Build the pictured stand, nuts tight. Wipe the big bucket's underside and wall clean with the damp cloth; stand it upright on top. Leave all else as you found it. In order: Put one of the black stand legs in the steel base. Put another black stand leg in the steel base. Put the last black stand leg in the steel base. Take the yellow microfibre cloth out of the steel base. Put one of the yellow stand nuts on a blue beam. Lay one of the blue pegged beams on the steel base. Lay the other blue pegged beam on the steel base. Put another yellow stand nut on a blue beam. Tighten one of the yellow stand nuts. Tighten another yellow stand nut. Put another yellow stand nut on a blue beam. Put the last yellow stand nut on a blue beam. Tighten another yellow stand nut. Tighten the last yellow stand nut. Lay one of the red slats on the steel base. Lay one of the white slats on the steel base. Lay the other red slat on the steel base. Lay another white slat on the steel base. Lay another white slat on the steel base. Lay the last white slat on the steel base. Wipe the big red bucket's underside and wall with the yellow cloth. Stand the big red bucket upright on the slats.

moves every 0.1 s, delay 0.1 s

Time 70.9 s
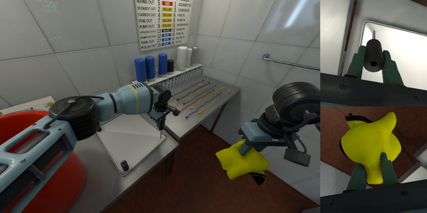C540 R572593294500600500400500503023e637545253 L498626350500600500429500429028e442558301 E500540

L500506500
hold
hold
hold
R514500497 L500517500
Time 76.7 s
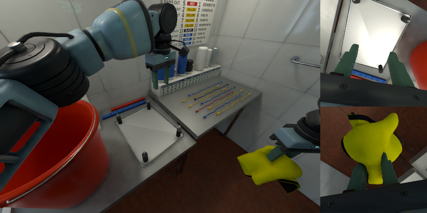C540 R593594289500600500400500504023e643548232 L498561350500600500429500429052e447524296 E500540

B481531536
B480532538
B479534540
B478535541
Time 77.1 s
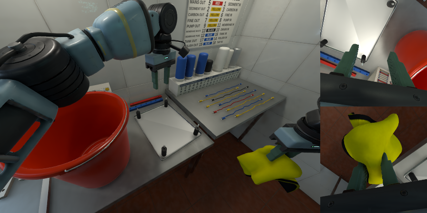C540 R593594290500600500400500504023e644548232 L498561350500600500429500429052e447524296 E500540

B478536542
R500500499500498500500 B477537543
B477537544
B477537544
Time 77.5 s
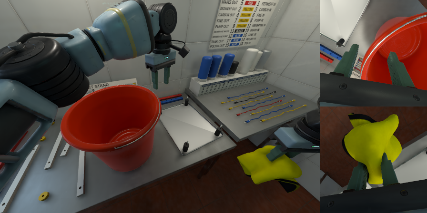C540 R593594289500600500400500504023e644548232 L498561350500600500429500429052e447524296 E500540

B476538545
B476538545
B477538544
B478537542
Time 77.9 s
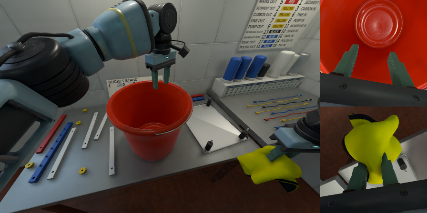C540 R593594289500600500400500503023e644548232 L498561350500600500429500429052e448524296 E500540

B478536541
B479534541
B480533539
B481531537
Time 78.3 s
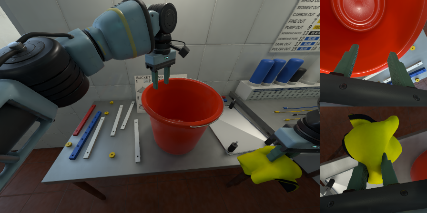C540 R593593289500600500400500503022e644548232 L498561350500600500429500429052e448524296 E500540

B482530535
B482528533
B484526530
B486524527
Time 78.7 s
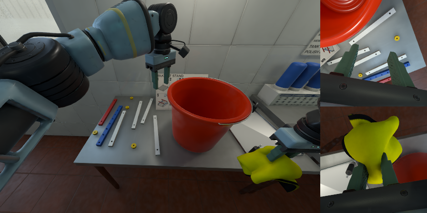C540 R593594289500600500400500503022e642548233 L498561350500600500429500429052e445524294 E500540

B488521525
B489518522
B490516519
B492513514
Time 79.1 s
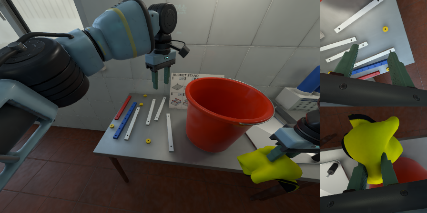C540 R593593289500600500400500503022e644548232 L498561350500600500429500429052e448524296 E500540

B494510511
B496507508
B498504505
hold
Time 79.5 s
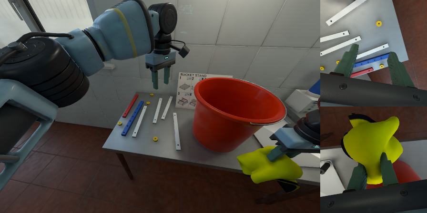C540 R593593289500600500400500503022e644548232 L499561350500600500429500429052e447524296 E500540

hold
hold
hold
hold
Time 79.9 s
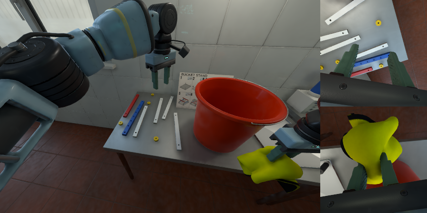C540 R593594289500600500400500503022e644548232 L498561350500600500429500429052e447524296 E500540

hold
hold
hold
hold
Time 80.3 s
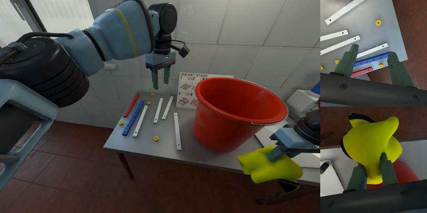C540 R593594289500600500400500503022e644548232 L498561350500600500429500429052e448524296 E500540

hold
hold
hold
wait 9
L498518499500501500500
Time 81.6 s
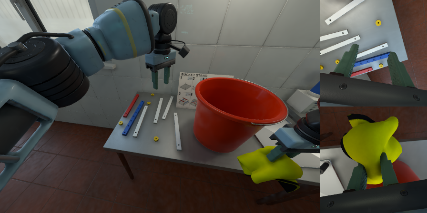C540 R593594289500600500400500503022e644548232 L498561350500600500429500429052e448524296 E500540

L496536499500502500500
L495547499500502500500
L495548499500502500500
L495550498500502500500e485523506
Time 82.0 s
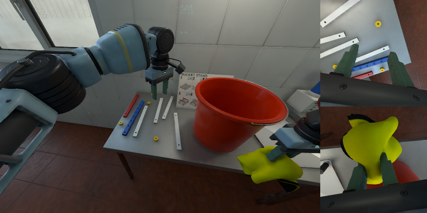C540 R593594289500600500400500503022e644548232 L497577350500600500428500431052e442531298 E500540

L495550498500503500500e486523504
L495549498500503500500e488524503
L495551498499502500500e491525502
L495551499500502500500e494525502
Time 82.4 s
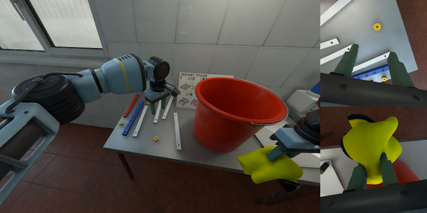C540 R593594289500600500400500503022e644548232 L495599349499600500425500434052e436542301 E500540

L495550499500503500500e495526501
L495549498500503500500e496526500
L495550498500502499500e498526499
L495550499500502500500e500525498
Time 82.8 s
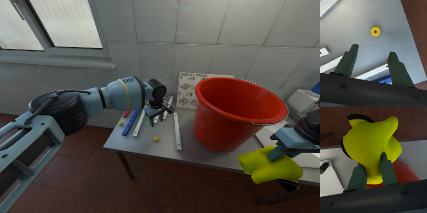C540 R593593289500600500400500503022e644549232 L492621348499600500422499437052e433553301 E500540

L495549498500503500500e502526497
L496542498e502523497
L497529500501501500500
L498518499500501500500
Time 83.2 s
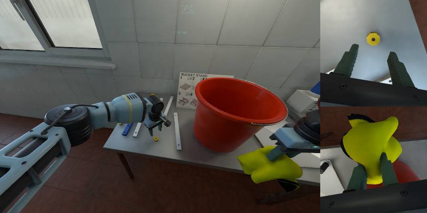C540 R593594290500600500400500503022e644548232 L491639347500600499420499439052e434564300 E500540

L500505500
L501500500
hold
hold
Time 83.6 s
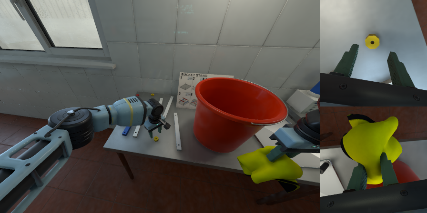C540 R593594289500600500400500503022e644548232 L490644347500600499420499440052e435567299 E500540

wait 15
L500502500
L501515501
L502529501
L501534500
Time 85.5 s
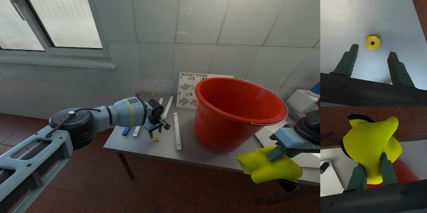C540 R593594289500600500400500503022e644548232 L490646347500600500420499440052e436569299 E500540

L500528501
L500517500501500500500
L500505500
hold
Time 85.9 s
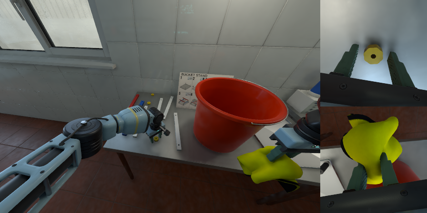C540 R593594289500600500400500503022e644548232 L491658347499600500420499440052e440576297 E500540

L500500500500500500469
hold
hold
hold
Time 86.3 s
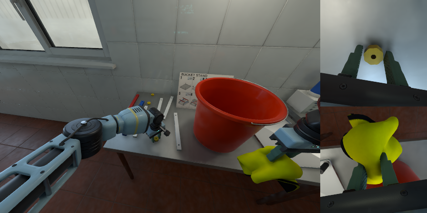C540 R593594289500600500400500503022e644548232 L491658348499600500420500440038e440576297 E500540

L500498498
L500488490
L500478479e476482506
L499483465e471483504
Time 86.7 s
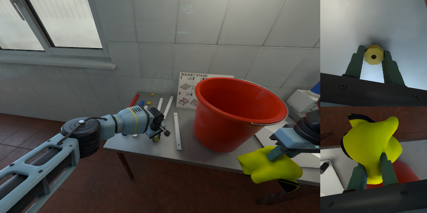C540 R593594289500600500400500503022e644548232 L491656345499600500420500440031e437574297 E500540

L499495453e472491500
L500500455e478496499
L500500464
L500500480
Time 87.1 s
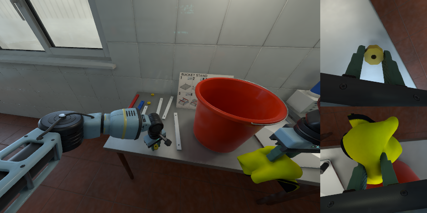C540 R593594289500600500400500503022e644549232 L491652330500600500420500440031e426569298 E500540

hold
hold
hold
L500500500
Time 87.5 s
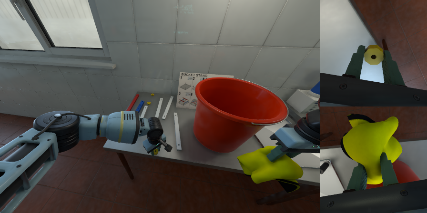C540 R593593289500600500400500503022e644548232 L491652323500600500420500440031e424569298 E500540

hold
B500503500
B501508501
B502513501
B503518501
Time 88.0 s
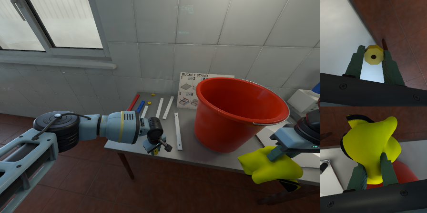C540 R593594289499600500400499503022e644548232 L490652323499600500420499440031e424569298 E500540

B504523501
B504527501
B505530501
B505533501
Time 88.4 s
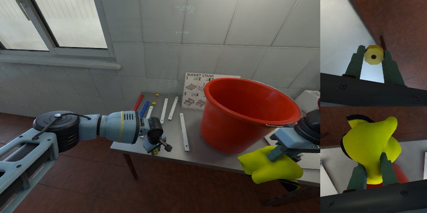C540 R593593289500600500400500503022e643548232 L491652323499600500420499440031e423569298 E500540

B505535501
B505536501
B506535501
B506535502
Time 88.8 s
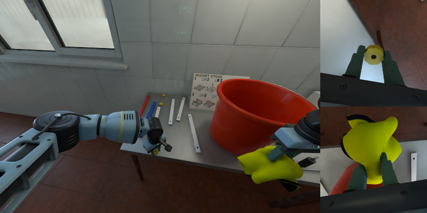C540 R593593289500600500400500503022e646548232 L491652323500600500420500440031e426569298 E500540

B505533502
B504531501
B504528501
B504524501
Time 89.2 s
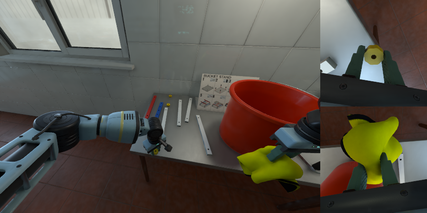C540 R593593289500600500400500503022e646548232 L491652323500600500420500440031e426569298 E500540

B503520501
B502515500
B502510500
B501505500
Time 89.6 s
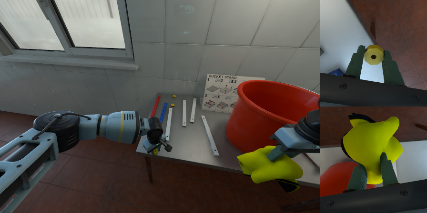C540 R593593289500600500400500503022e645548232 L491652323500600500420500440031e425569298 E500540

hold
hold
hold
hold
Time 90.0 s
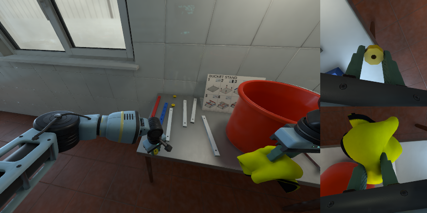C540 R593593289500600500400500503022e644548232 L491652323500600500420500440031e424569298 E500540

hold
hold
hold
hold
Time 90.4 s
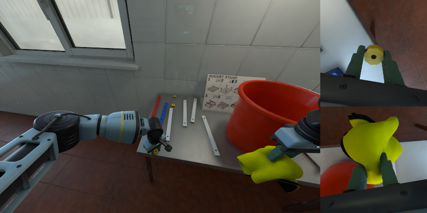C540 R593593289500600500400500503022e644548232 L491652323500600500420500440031e424569298 E500540

hold
hold
hold
hold
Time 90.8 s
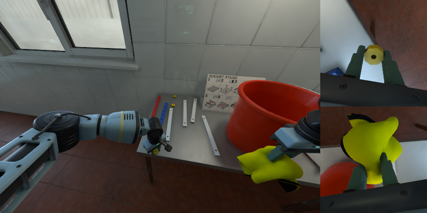C540 R593593289500600500400500503022e644548232 L491652323500600500420500440031e424569298 E500540

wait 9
R489508513500500500500
R477516526500501500500
R470521534500502500500
R467522536500502500500
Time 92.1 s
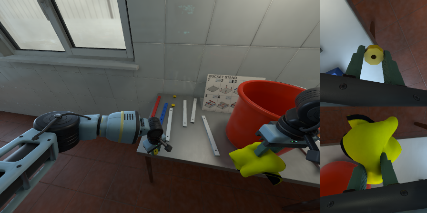C540 R586598297500600500400500505022e642548240 L491652323499600500420500440031e424569298 E500540

R467523536501502500500
R467522536501502500500
R467522536501502500500e474504543
R468523536501502500500e471504540
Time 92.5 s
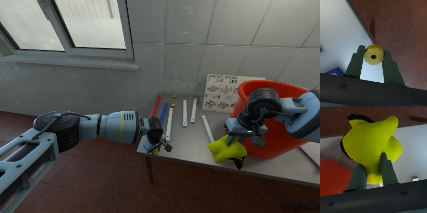C540 R572608312500600499400500509022e633550261 L491652323499600500420500440031e424569298 E500540

R468522537501503500500
R467522537501503500500
R468523536501503500500
R469521536501503500500
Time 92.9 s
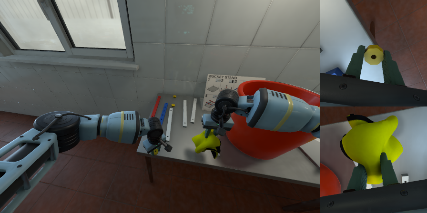C540 R557618329500600500401500513022e618554279 L491652323499600500420499440031e424569298 E500540

R473518531501503500500
R479515524
R489507514
R497502505
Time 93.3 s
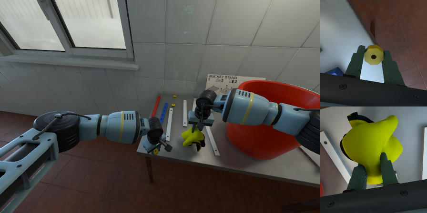C540 R547626340500600500401500516022e604559289 L491652323500600500420500440031e424569298 E500540

hold
R501500499500502500500
hold
hold
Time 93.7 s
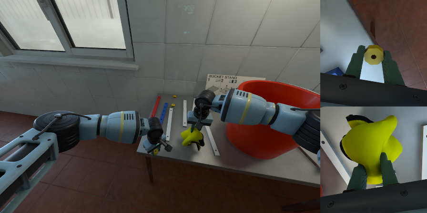C540 R546626341500600501401500517022e603559290 L491652323500600500420500440031e424569298 E500540

hold
hold
R501499500500501500500
hold
R501500500
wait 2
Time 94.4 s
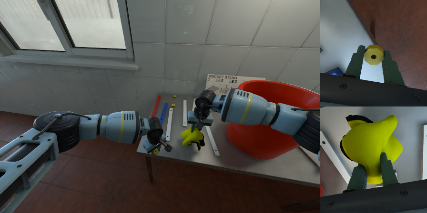C540 R547626341500600501402500518022e603559290 L491652323500600500420500440031e424569298 E500540

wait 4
R500512500 L500500487
R500525500 L500500473
R500531500 L499500466
R500530500 L500500465
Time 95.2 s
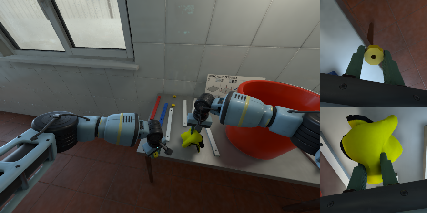C540 R547632341500600500402500518022e602562290 L491652317500600500420500440031e422569298 E500540

R499531500 L500500469e496499500
R499531500e494512501 L500500476
R500529500 L500500488
R500525500500500501540 L500500496
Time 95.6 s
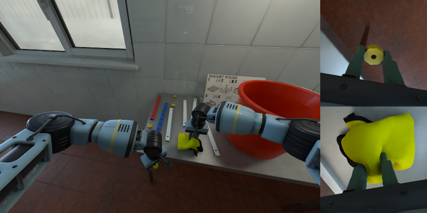C540 R547643341500600500402500518022e600568290 L491652305500600500420500440031e419569297 E500540

R500515500500500500540
R500505500500501500540 L500500500
R500501500500501500540
R501501500500500500530
